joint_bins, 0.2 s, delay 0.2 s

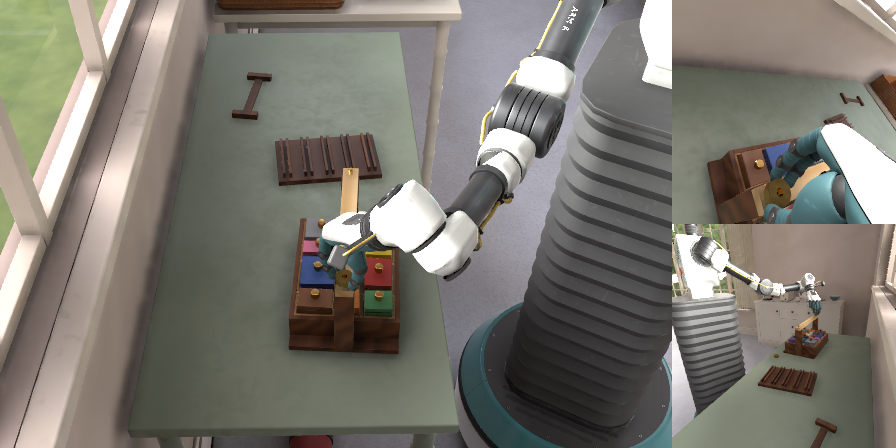R joints 52 2 42 -35 -104 103, 570 -357 185, 0 0 -100, -34 -94 0, 22, tips 15 26 124, 24 62 125, 6 64 126, -10 43 56, -22 41 51. Torso joints 427. Base. Camera 1230 3 1030, -62 -35 -70, -49 87 0

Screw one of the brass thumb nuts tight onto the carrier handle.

102 135 177 152 155 48 79 128 128 128 128 128 128 128 128 128 128 128 128 128 128 128 128 128 128 128
